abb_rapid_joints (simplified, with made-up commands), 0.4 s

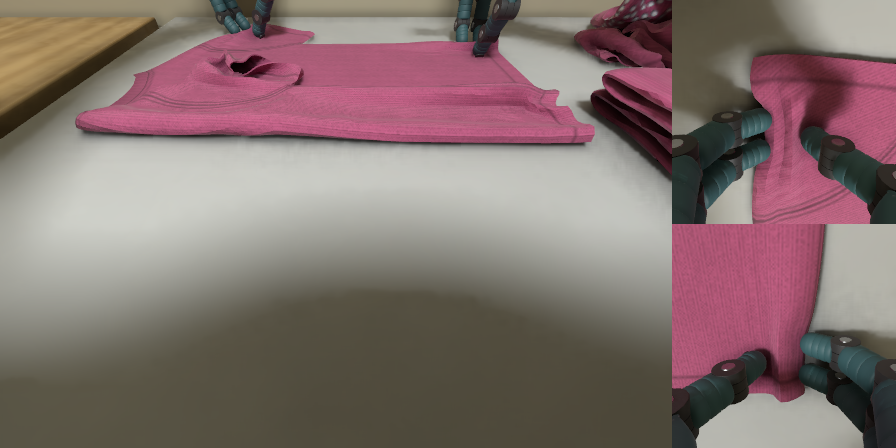R joints 87 46 -51 73 73 -96 42, 601 -185 17, -1 1 -100, 100 0 -1, 21, tips 0 -21 145, 12 19 146, -12 17 146. L joints 105 31 -75 40 -91 84 -89, 670 129 17, 1 -1 -100, -50 -87 0, 19, tips 0 20 145, 12 -16 147, -12 -16 147. Torso joints 407. Base. Head 0 49. Camera 176 0 133, 66 0 -75, 0 -100 0
T_ROB_R: MoveAbsJ [87.4,45.7,-51.3,73.2,73.3,-96.4,42.3], v10, fine, tool0;
T_ROB_R: g_MoveTo 21.5;
T_ROB_R: Set_thumb [0.0,-20.6,144.7];
T_ROB_R: Set_index [11.5,18.7,146.3];
T_ROB_R: Set_middle [-11.5,17.3,146.5];
T_ROB_L: MoveAbsJ [105.0,31.5,-75.4,40.2,-90.8,83.9,-89.0], v10, fine, tool0;
T_ROB_L: g_MoveTo 19.0;
T_ROB_L: Set_thumb [0.0,19.9,144.9];
T_ROB_L: Set_index [11.5,-16.1,146.7];
T_ROB_L: Set_middle [-11.5,-16.4,146.6];
Set_torso [407.5];
Set_base [0.0,0.0,0.0];
Set_head [-0.1,48.7];

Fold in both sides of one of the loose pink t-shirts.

T_ROB_R: MoveAbsJ [86.7,46.2,-51.2,74.6,73.2,-96.2,43.0], v20, fine, tool0;
T_ROB_R: g_MoveTo 9.5;
T_ROB_R: Set_thumb [0.0,-14.3,145.0];
T_ROB_R: Set_index [11.5,12.5,146.3];
T_ROB_R: Set_middle [-11.5,9.5,146.5];
T_ROB_L: MoveAbsJ [104.9,31.3,-75.7,41.0,-91.1,83.7,-88.0], v20, fine, tool0;
T_ROB_L: g_MoveTo 5.8;
T_ROB_L: Set_thumb [0.0,13.4,145.2];
T_ROB_L: Set_index [11.5,-8.3,146.8];
T_ROB_L: Set_middle [-11.5,-8.6,146.6];
Set_head [0.1,48.6];
